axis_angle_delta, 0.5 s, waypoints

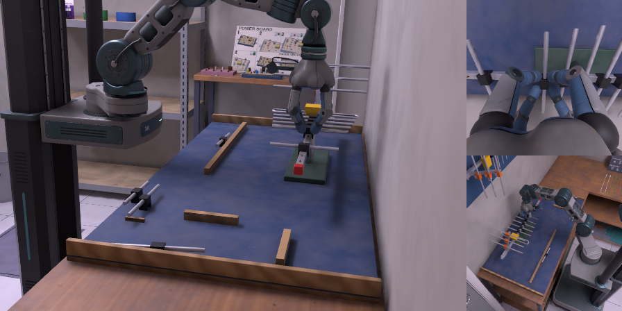R 636 -144 149, 0 0 -100, 69 72 0, 23, tips 0 -20 158, 21 0 157, 0 22 158, -22 0 157. Base. Camera 696 -1388 445, -18 94 -29, 98 20 3

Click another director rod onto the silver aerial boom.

position: 0.0 0.0 -1.4; rotation: -0.10 -0.99 0.12 0.1; gripper: 0.8; thumb: 0.0 0.8 -0.4; index: -1.1 0.2 -0.5; middle: -0.1 -1.4 -0.6; ring: 1.3 0.2 -0.6
base: 0.0 0.0 0.0
